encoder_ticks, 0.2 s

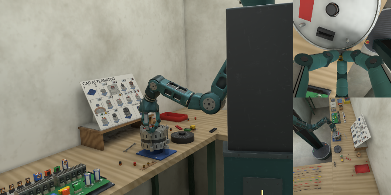R joints -75 23 91 -13 -76 -161, 231 462 149, 0 0 -100, -58 -81 0, 6, tips 0 -15 151, 8 5 152, -8 5 152. Torso joints 822. Base. Camera -1073 107 552, 95 26 -18, 26 -96 -6
1197,2310,3082,1896,1183,219,6,0,-15,151,8,5,152,-8,5,152,822,0,0,2048

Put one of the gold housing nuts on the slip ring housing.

1197,2309,3081,1896,1184,219,0,0,-12,150,0,2,148,-2,2,148,822,0,0,2048
